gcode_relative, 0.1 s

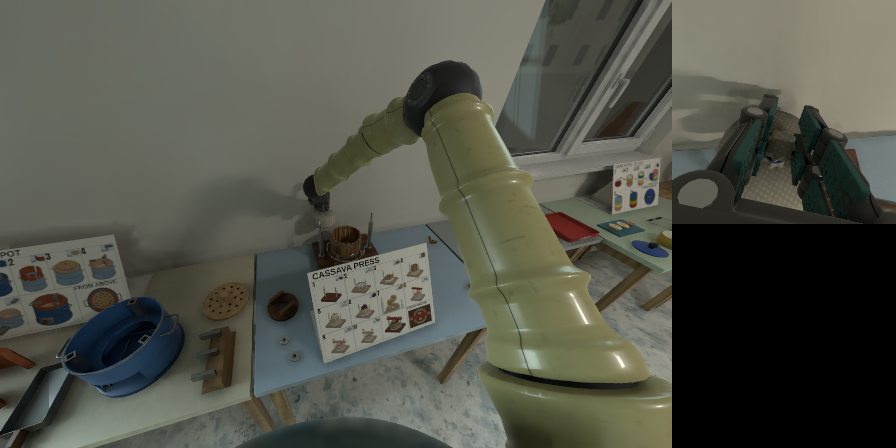R 996 -75 247, 67 -14 -73, -20 -98 1, 24. Base. Camera 137 -13 779, 79 -11 -60, -14 -99 0

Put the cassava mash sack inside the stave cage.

G91 G1 X-4.4 Y-15.3 Z4.1 A-0.3 B-1.1 C-0.4 S0.3
